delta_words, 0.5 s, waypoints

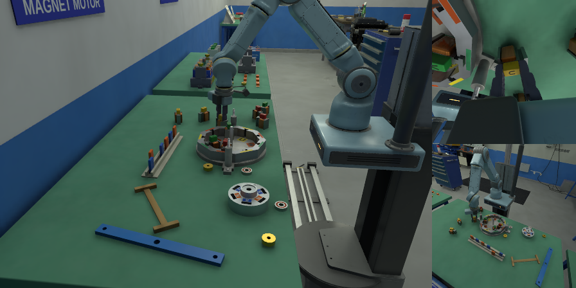R 32 437 1167, 0 100 0, -60 0 80, 23. Base. Camera 498, 0 43 90, 100 -1 0

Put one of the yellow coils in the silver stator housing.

R right 10 up 118 near 18 cw 12 close 23
